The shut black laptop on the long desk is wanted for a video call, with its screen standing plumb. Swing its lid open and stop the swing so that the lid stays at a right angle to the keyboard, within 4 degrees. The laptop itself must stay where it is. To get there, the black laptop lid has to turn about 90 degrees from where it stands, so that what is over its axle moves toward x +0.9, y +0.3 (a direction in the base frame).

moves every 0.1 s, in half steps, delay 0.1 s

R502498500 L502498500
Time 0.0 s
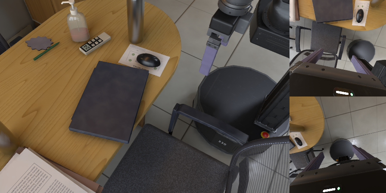C557 R582605507500600500554500584110e666531514 L549619360500600500554500584110e615531410

L495500503502496500500
L484502507508488503500
R502500502 L474506512511480506500
L467510514515474507500
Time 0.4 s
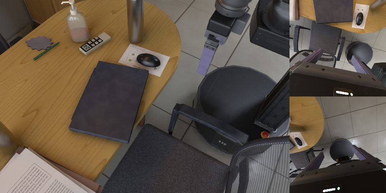C557 R582605507500600500554500584110e666531514 L548619361499600503550498587110e614532409

L463516514517472507500
L461520513519470507500
L463522514519470509500
L465524514517470509500
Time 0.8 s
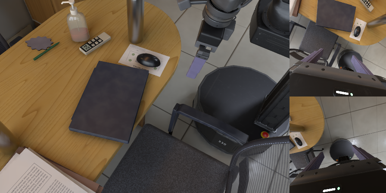C557 R582605507500600500554500584110e666531514 L538624364492598516528487595110e610534403

L467526512517470509500
L468530510517470509500
L472532511517470507500
L472532509519470507500
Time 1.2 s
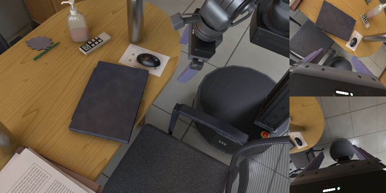C557 R582605507500600500554500584110e666531514 L531629366482595525509477597110e607536398

L472532509519470509500
L474532508517468509500
L476532508517468509500
L476532508517470509500
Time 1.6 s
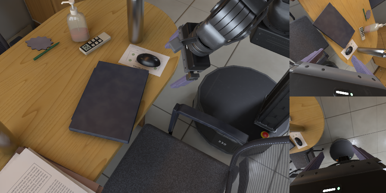C557 R582605507500600500554500584110e666531514 L524638369469589533485461591110e605539394

L478534508517470509500
L479536506517470509500
L479536504517470507500
L479534504517470507500
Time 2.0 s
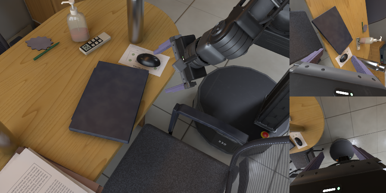C557 R582605507500600500554500584110e666531514 L518647370456582535468448579110e603541390

L481536505517470509500
L481536505517470509500
L481536505519470509500
L483536503519470509500
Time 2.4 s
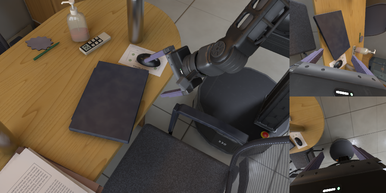C557 R582605507500600500554500584110e666531514 L513655371443574534454436562110e600545386

L486538501517470507500e497522469
L485536503517470507500
L486536501517468509500
L486538501517468509500
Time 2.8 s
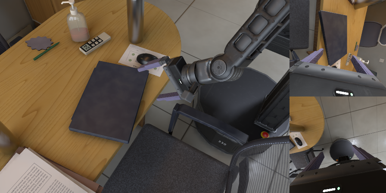C557 R582605507500600500554500584110e666531514 L509664372431566530446426540110e599550379

L488534500515472507500
L490530498513476506500
L492522501511482506500
L496516501508486503500
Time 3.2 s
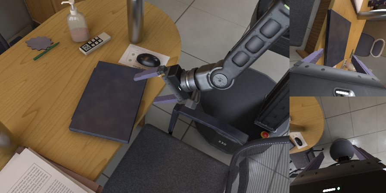C557 R582605507500600500554500584110e666531514 L506672371423560522444420520110e597557373

L498510502504490503500
L500504502502494502500
L500502500502496500500
hold
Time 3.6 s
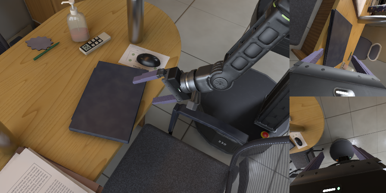C557 R582605507500600500554500584110e666531514 L505674371421558519444418514110e596559370

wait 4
L504496503
hold
hold
L500500500
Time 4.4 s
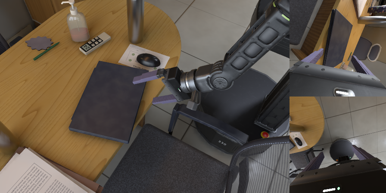C557 R582605507500600500554500584110e666531514 L505674371421558519444418513110e596559371

L484514501
L467530504
L462528505
L468518507
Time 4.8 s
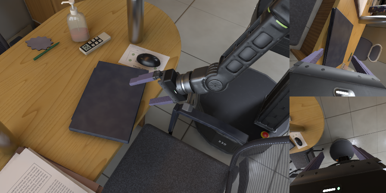C557 R582605507500600500554500584110e666531514 L501678372421558519444418513110e594564368

L474508508
L481500507
L489494504
L494490501
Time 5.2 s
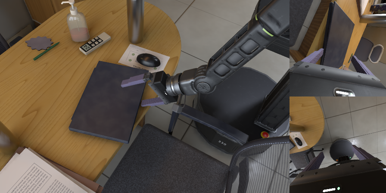C557 R582605507500600500554500584110e666531514 L495681373421558519444418513110e591568368

L498488502
L497484504
L497480504e508494499
L498476502
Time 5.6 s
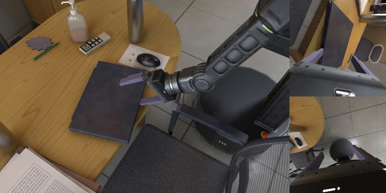C557 R582605507500600500554500584110e666531514 L494679373421558519443419513110e591566369

L500476500
L500476502
hold
hold
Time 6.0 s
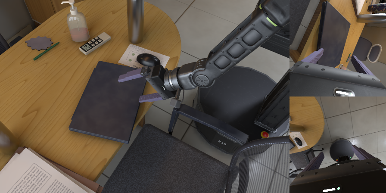C557 R582605507500600500554500584110e666531514 L493674373421558519444419513110e592563370

L502498500
hold
L504496501
L517498497
L530500493
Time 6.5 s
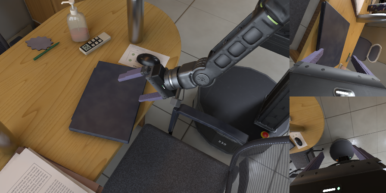C557 R582605507500600500554500584110e666531514 L493673373421558519444418513110e593563370

L538506493
L538514495
L517522497
L493526503
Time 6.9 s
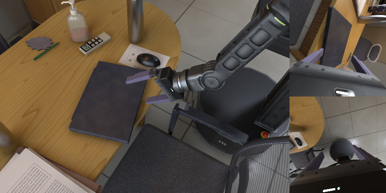C557 R582605507500600500554500584110e666531514 L500675372421558518444418513110e595562369

L479522506
L472516507
L474510508
L481502507
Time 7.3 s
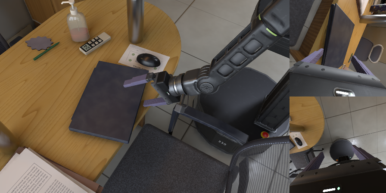C557 R582605507500600500554500584110e666531514 L496681373421558519444418513110e591567367

L487494504
L491490503500500502500
L493486503
L495482503
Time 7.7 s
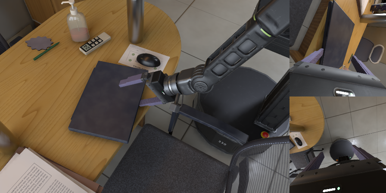C557 R582605507500600500554500584110e666531514 L493681373421558519443419513110e590568367

L495476503
L497474504
L497472504
L495472503
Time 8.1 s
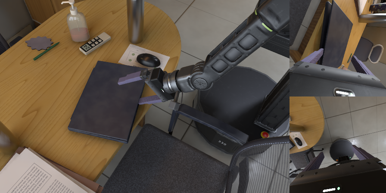C557 R582605507500600500554500584110e666531514 L493678373421558518443419513110e591566369

L497480504
L498488502
hold
hold
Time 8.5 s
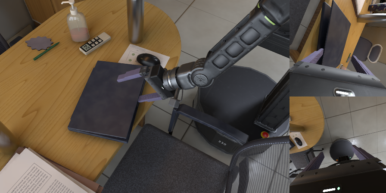C557 R582605507500600500554500584110e666531514 L492675373421558519443419513110e591563370

L500500502
L500506502e502514488
L496508501
L492502501
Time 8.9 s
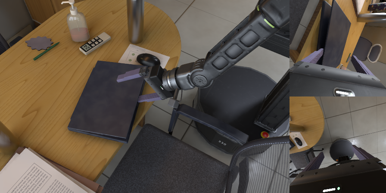C557 R582605507500600500554500584110e666531514 L492675374421558519444418513110e591565369

L493484503
L499466504
L495450503
L491442505
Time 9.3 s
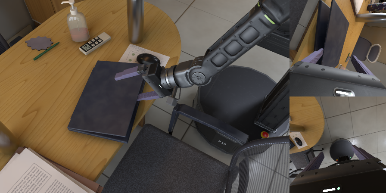C557 R581605507500600500554500584110e666531514 L490673374421558519444418513110e592563370

L483432505
L474428508
L466424508
L457424511
